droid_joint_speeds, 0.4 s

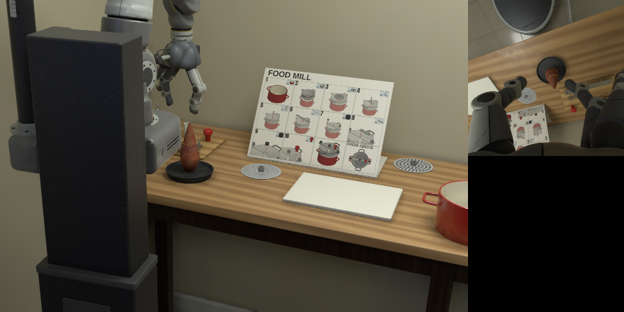R joints 13 12 16 128 -16 47 -70, 464 19 251, 1 1 -100, 44 90 2, 75, tips 0 -50 176, 30 125 157, 0 48 178, -30 123 159. Torso joints 905. Base. Camera -1211 -611 791, 90 25 -36, 28 -96 2

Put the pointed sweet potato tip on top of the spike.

done
